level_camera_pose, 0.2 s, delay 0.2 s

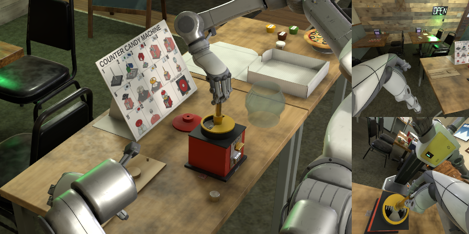R 123 847 1435, 4 100 -2, 61 -4 -79, 7, tips 17 38 133, 25 63 134, 6 59 134, -11 59 131. L -155 700 799, 22 84 50, 91 0 -40, 104, tips 9 10 133, 25 -112 135, 6 -113 135, -11 -113 131. Base. Camera 1092, 0 54 84, 100 0 0
R531712609504600498561496421007t500500500i500500500m500500500r500500500 L461675450522584550591500460104t500500500i500500500m500500500r500500500 B500500500

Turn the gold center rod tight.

R532712609500600495485495401000t501525489i498487494m500496498r500501500
